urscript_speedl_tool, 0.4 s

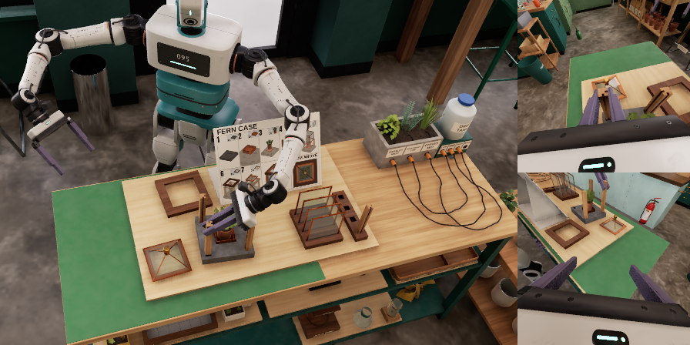R -486 1400 1233, 66 62 -42, -53 0 -85, 128. L -17 1405 981, -78 60 -17, -22 0 98, 19. Base. Camera 1600, 8 75 66, 99 -11 0

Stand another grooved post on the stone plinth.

speedl(in_tool([0.000, 0.000, 0.000, 0.00, 0.00, 0.00]), a=5) # right
rq_move(1) # right
speedl(in_tool([-0.004, 0.000, 0.004, 0.00, 0.00, 0.00]), a=5) # left
rq_move(255) # left
set_base([0.000, 0.000, 0.000])
